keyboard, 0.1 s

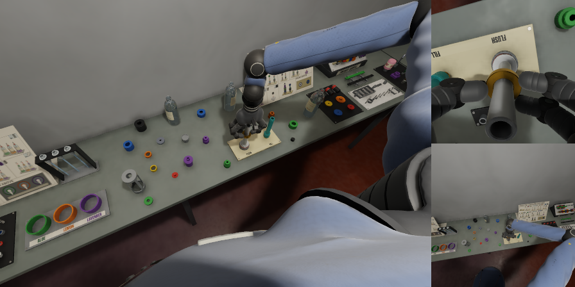R 140 771 555, 3 100 1, -99 3 -15, 31, tips 0 -28 159, 15 26 161, -15 25 160. Base. Head -21 57. Camera 889, 0 84 54, 100 0 0

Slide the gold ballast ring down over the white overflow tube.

> f10 x15
